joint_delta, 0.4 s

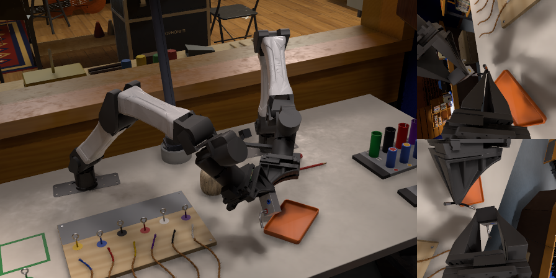R joints 34 44 53 47 64 80, 472 112 151, 20 65 -73, 54 54 64, 35. L joints 14 -7 140 -9 74 81, 418 117 111, 70 -47 -54, -46 27 -84, 4. Camera 1394 -295 856, -84 24 -49, 30 95 -4

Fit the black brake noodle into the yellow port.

R516484521455516710495 L509534546361516697496
